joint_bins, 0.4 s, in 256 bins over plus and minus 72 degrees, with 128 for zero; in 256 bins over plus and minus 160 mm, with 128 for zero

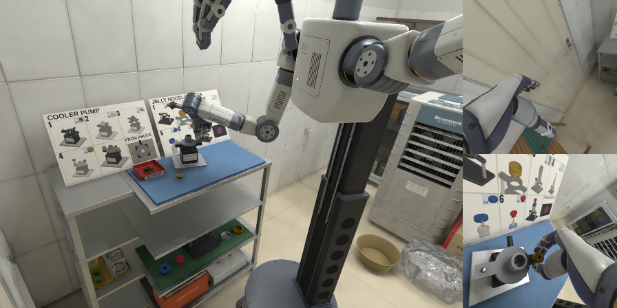R joints 11 -1 14 99 -43 -115 92, 411 -399 139, 1 0 -100, -52 -85 -1, 18, tips 13 30 124, 24 63 125, 6 64 125, -10 42 57, -22 41 52. L joints 11 115 19 108 109 -75 25, 443 401 646, 0 0 -100, -100 0 0, 96, tips 15 12 123, 21 -106 124, 4 -106 125, -13 -107 122, -28 -104 102. Torso joints 901. Camera 548 763 676, -22 -86 -47, -97 22 6

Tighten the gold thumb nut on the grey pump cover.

108 140 116 148 149 151 92 65 126 114 131 129 134 129 128 134 129 128 127 129 128 127 129 127 128 128 127 128 128 128 255 128 128 128 128 128 128 128 128 128 128 128 128 128 128 128 128
